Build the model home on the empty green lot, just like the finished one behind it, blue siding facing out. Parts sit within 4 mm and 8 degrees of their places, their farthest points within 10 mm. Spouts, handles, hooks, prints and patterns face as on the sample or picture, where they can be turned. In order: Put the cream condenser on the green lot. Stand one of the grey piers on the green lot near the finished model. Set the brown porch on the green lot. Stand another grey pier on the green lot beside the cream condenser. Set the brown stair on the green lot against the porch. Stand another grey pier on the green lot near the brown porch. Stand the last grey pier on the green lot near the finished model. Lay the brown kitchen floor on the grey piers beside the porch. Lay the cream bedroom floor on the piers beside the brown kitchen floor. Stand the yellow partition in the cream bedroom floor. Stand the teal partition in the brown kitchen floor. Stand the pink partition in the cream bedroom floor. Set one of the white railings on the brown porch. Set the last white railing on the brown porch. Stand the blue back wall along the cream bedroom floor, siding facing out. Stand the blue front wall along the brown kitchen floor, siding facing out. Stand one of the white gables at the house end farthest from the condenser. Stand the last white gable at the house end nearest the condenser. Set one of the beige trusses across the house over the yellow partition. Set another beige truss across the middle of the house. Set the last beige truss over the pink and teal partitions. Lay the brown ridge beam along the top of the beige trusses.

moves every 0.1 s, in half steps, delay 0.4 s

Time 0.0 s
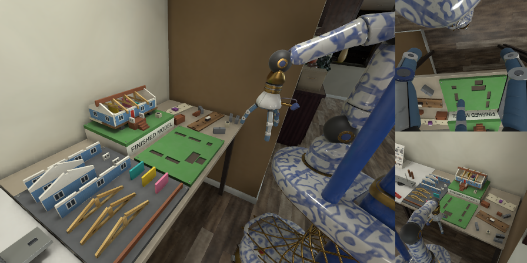C531 R572586406500600500410500456142t500418647i571541647m429541647e646494390

hold
R513494512500496500500t500506500i495497500m505497500
R533484530500492500500t500512500i490494500m510494500
R555484550500486500500t500511500i490494500m510494500
R569492565500478500500t500509499i491495499m509495499
R576502572500476500500t500506500i491495500m509495500
R577508575501478498500t500505500i490495500m510495500
R577514575502478499500t500506500i490494500m510494500
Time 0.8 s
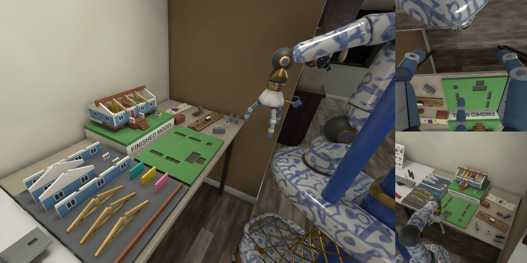C531 R577584410500600500412500452130t500427647i563536647m437536647e649494390

R575520576502478499500t500507500i490494500m510494500
R574524578502480499500t500508500i490494500m510494500
R570528579501482498500t500508500i490494500m510494500
R568534579502482499500t500508500i490494500m510494500
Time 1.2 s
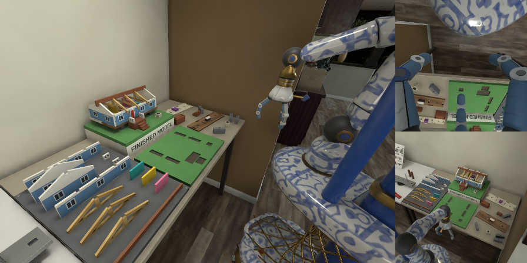C531 R592585425499600499421499438108t500435647i552530647m448530647e658495387

R566538578502480499500t500508500i490494500m510494500
R564546578503480497500t500509500i496497500m504497500
R560552576503480497500t500510500i495497500m505497500
R553558571502482499500t500512500
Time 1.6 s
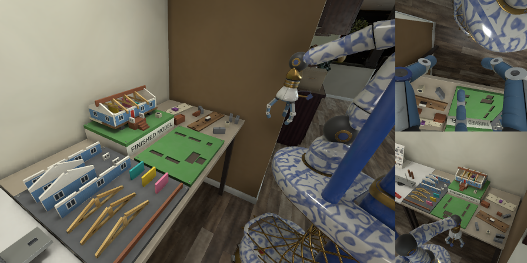C531 R607590442499600499431498428083t500445647i541523647m459523647e659495387

R550566568502482499500t500503500i495497499m505497499
R544576560502484499500t500512497i482490494m518490494
R536582551502490499500t500504500i499500500m501500500
R527578536502494499500t500509498i492496498m508496498
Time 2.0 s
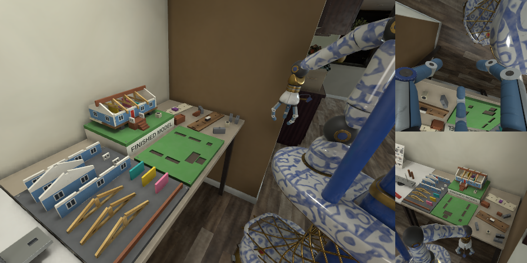C531 R620600458499600499443499418065t500456647i533519647m467519647e650494394

R518570524t500499501i508505502m492505502
R509546511
R503520503i507504502m493504502
hold
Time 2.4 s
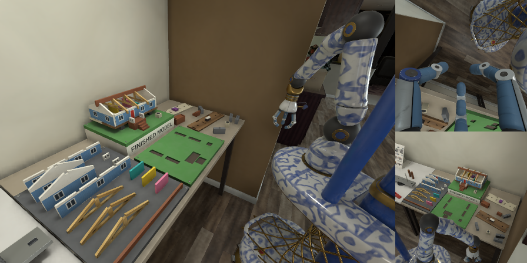C531 R628617469499600499451498413044t500466646i524514645m476514645e631496410

hold
hold
B502500503
R500500500 B507500511
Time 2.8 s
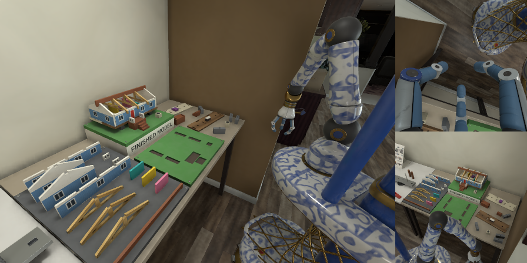C531 R630625471500600499451499413054t500465646i530517646m470517646e624500420

B515500523
B523499534
B529499544
B535500553
B539501559
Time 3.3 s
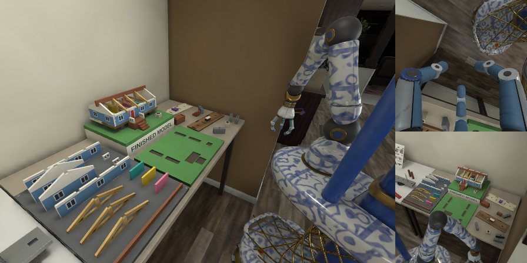C531 R629624472499600500452500412055t500465646i531518647m469518647e623500420

B542501564
B544501568
B546501569
B546501569
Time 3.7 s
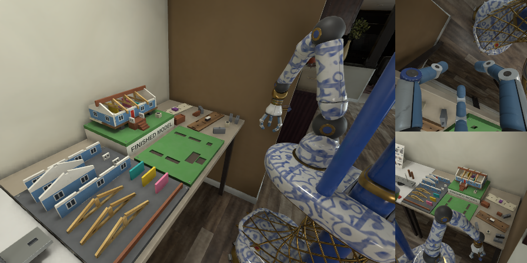C531 R609625480500600500466499406055t500465646i531518647m469518647e609500429

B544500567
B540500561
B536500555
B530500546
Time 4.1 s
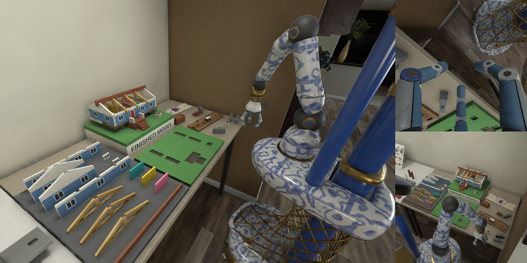C531 R584625486500600499483499402055t500465646i531518647m469518647e595500435

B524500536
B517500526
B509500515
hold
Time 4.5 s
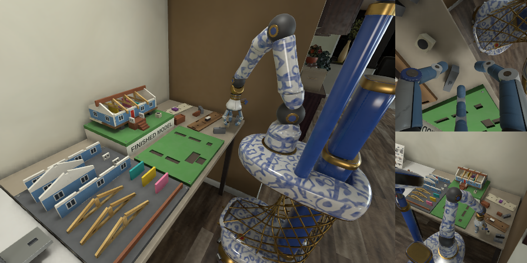C531 R557625488500600499501499400055t500465646i531518647m469518647e577500440

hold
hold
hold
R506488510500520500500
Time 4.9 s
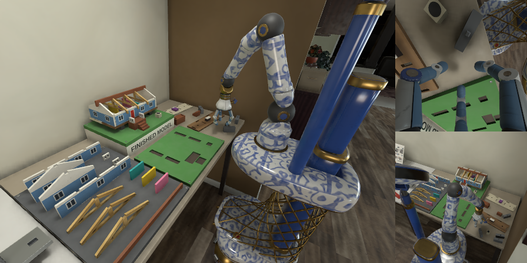C531 R545625487500600499509499400055t500465646i531518647m469518647e569500441

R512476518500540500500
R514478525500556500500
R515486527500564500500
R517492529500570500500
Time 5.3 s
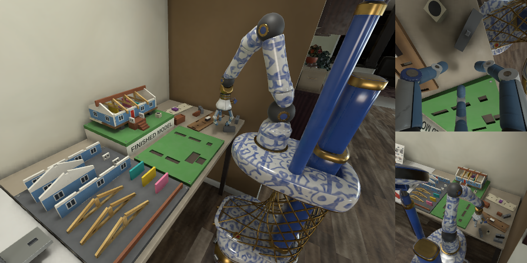C531 R545625487500600499509499400055t500465646i531518647m469518647e569500441

R518494532500570500500e479508502
R518498534501570498500
R518502534501570498500
R520506534500570500500
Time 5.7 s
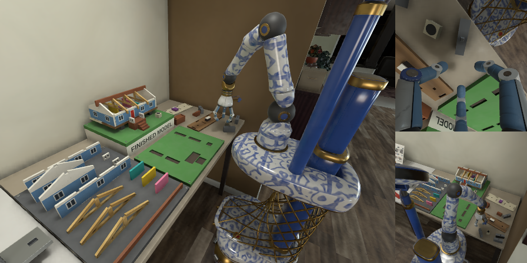C531 R548621492499600499472499404055t500465646i531518647m469518647e570499440

R522510535500570500500
R520512532500568500500e463522515
R518514532500568500500
R517518529502568501500
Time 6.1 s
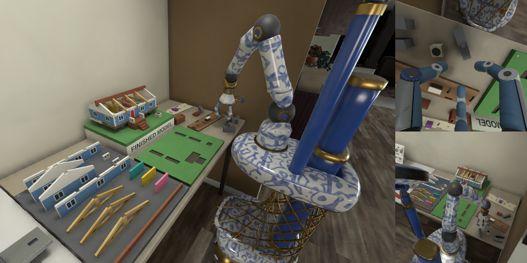C531 R551620499500600499428499431055t500465646i531518647m469518647e565501442

R517526529502564499500
R516536525501552498500
R511540520500536500500
R506526510e483520518
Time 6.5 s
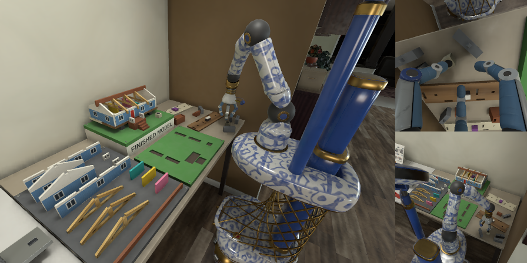C531 R556623506499600499403499475055t500465646i531518647m469518647e558506445

R503510503502504501500
R501500498
R500498500500500500500
hold
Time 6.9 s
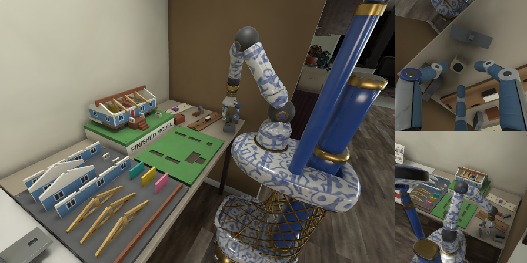C531 R559630511500600499401500514055t500465646i531518647m469518647e551512452

R500500500
R500502500t500502500i497498500m503498500
R500514500500504500500t500508500i492496500m508495500
R499530502500508500500t500511500i489494500m511494500
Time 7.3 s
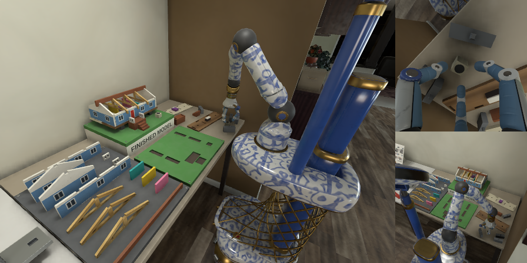C531 R559631511499600500401499516055t500465646i531518647m469518647e550513452

R499534502t500511501i489494500m511494500
R500530500500502500500t500511500i489493499m511494499
R502518499t500501500i497498499m503498499
Rt500503498i494497497m506496497
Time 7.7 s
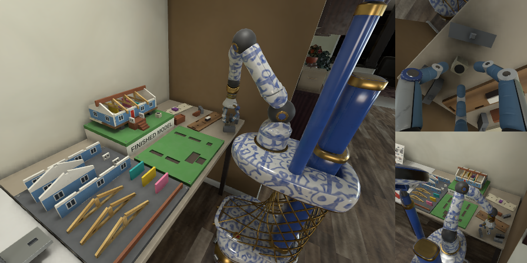C531 R559632511499600500401500517049t500467646i528516647m472516647e550514453

Rt500505497i490495495m510494495
R500506500t500506497
Rt500504498i493496497m507497497
R500504500t500501500i498499500m502499500
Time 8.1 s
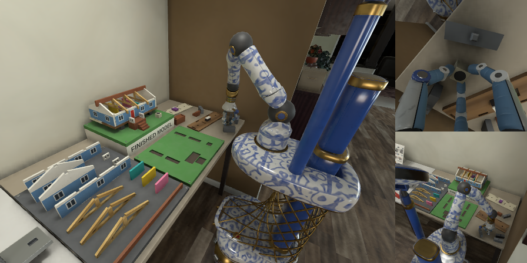C531 R559637512500600500402500520030t500478647i520512647m480512647e548516456

R500502500t500499500i501501500m499501500
Rt500498500i501501500m499501500
Rt500498500i502501500m498501500
Rt500497500i502502500m498501500
Rt500494500i505504500m494503500
Rt500489500i509506500m490506500
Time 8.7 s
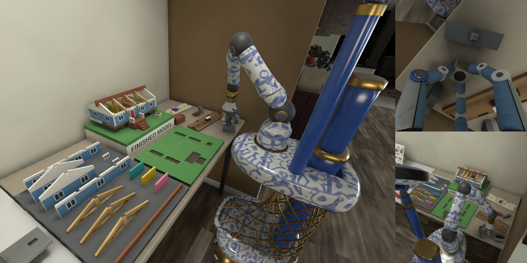C531 R559638512499600500402499520031t500476646i521511646m479511646e548517456

Rt500488500i511506500m489507500
hold
Ri505503500
R500498500
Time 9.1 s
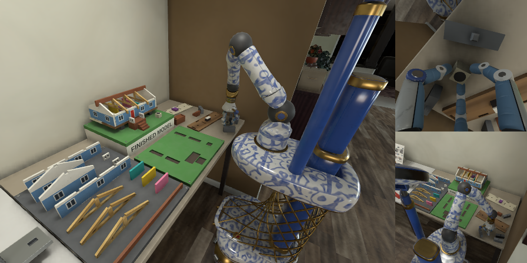C531 R559638512500600500402500520040t500471646i524514646m476513646e548517457

R500488500
R500476500
R500462500
R500450500e512478472
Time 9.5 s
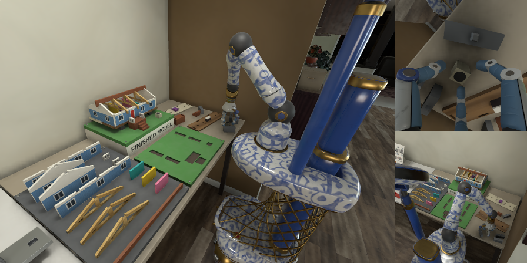C531 R559638512500600500402500520062t500461646i534519646m466519646e548517457

R500444500e513478468
R500446500e514480471
R500468500
R500488500
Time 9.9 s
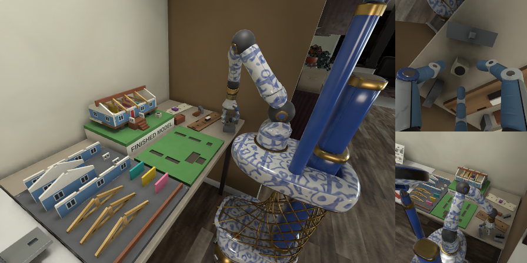C531 R559632512499600500402499520062t500461646i534520646m466520646e549514454

hold
hold
R500514500500502500500t500502500i498499500m502499500
R500530500t500504500i496498500m504498500
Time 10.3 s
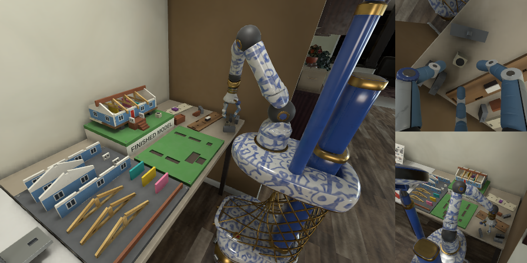C531 R559623512499600500402499520062t500461646i534520646m466520646e552510448

R500540500
R500544500t500504500i496498500m504498500
R500542500t500500501i499499500m501499500
R500540500t500504500i495497499m505497499
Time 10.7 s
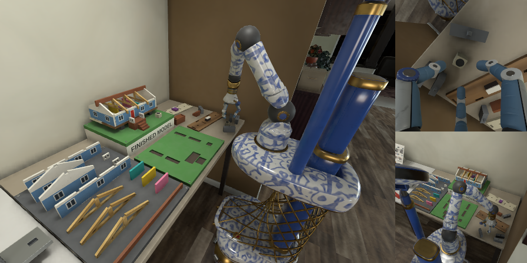C531 R559625512500600500402500520061t500462646i533519646m467519646e552511449

R500534500t500500501i500499500m500499500
R500524500t500504499i495497499m505497499
R500512500t500501500i500500501m500500501e491510504
Re492506498
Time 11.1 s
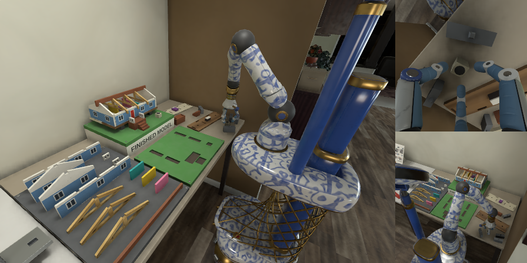C531 R559634512500600500402500521053t500465647i530517646m470517646e549514454

Rm498501501
Rt500499500
Rt500502500i497498500m503499500
R500500500t500508500i492496500m508496500
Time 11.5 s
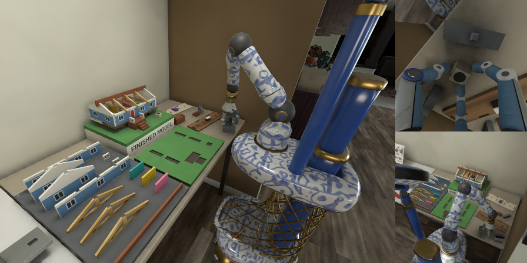C531 R559639512500600500402500520047t500468646i527516646m473515646e547517457

Rt500512500i489494500m511494500
Rt500512500i489494500m511494500
Rt500504500i498498499m502498499
Rt500502498i495497497m505497497
Rt500505496i491494494m509495494
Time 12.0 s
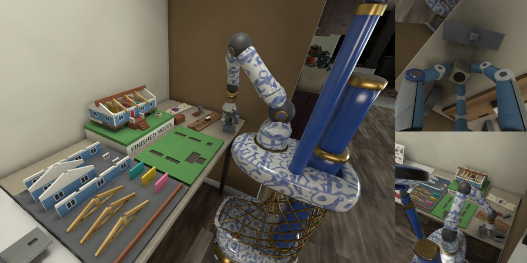C531 R559639512500600500402500521039t500473647i524514647m476514647e547517457

Ri490494495
Rt500506497i491496496m509496496
Rm508496497
Rt500506498
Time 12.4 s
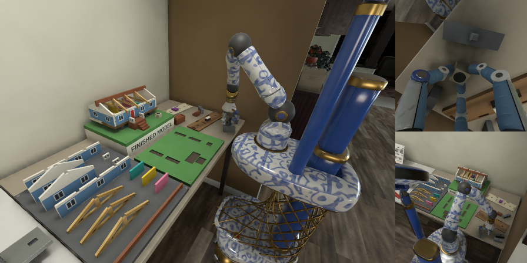C531 R559639512500600500402500521030t500477646i520511646m480511646e547517457

hold
hold
R500476500
R497452495
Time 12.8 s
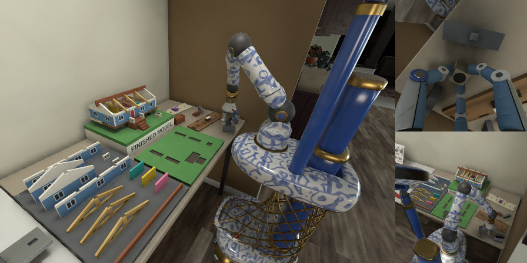C531 R559639512500600500402500521029t500477646i520511646m480511646e547517457

R483444471500504500500
R468448442500510500500
R458462420500512500500e515468413
R452478410500514500500e513478414
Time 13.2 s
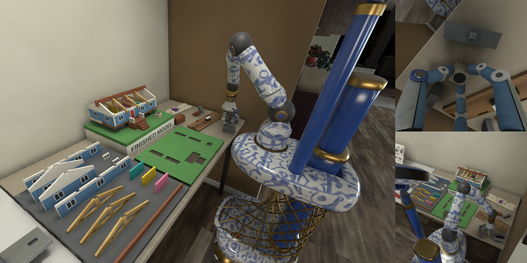C531 R559635512499600500402500521029t500477646i520511646m480511646e548516456

R449490407498514499500e514484419
R449496405498514499500e514488425
R449500405498512501500e514492427
R449504407498512501500
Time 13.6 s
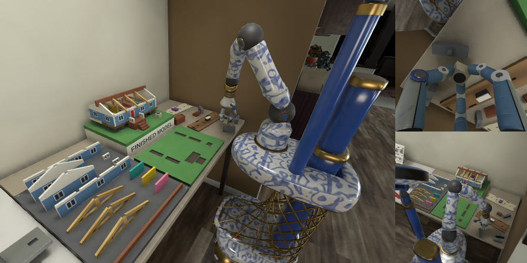C531 R552626499499600500404499527029t500477646i520511646m480511646e552509441

R449508407498512501500
R449512407498512501500
R450516410499514502500e505512437
R453520415499514502500e500518440
